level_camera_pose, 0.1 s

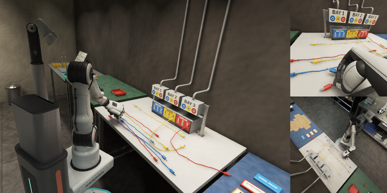R -180 650 1240, -4 89 46, 100 0 10, 0, tips 25 52 154, 27 74 156, 9 61 97, -14 57 87, -30 57 78. Base. Camera 686, 3 35 94, 100 -9 0
R455663560496589546600500510000t500500500i500500500m500500500r500500500l500500500 B500500500

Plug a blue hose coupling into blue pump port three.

R456661560496589546600500509000t500505498i500496498m500500496r500501496l500501497
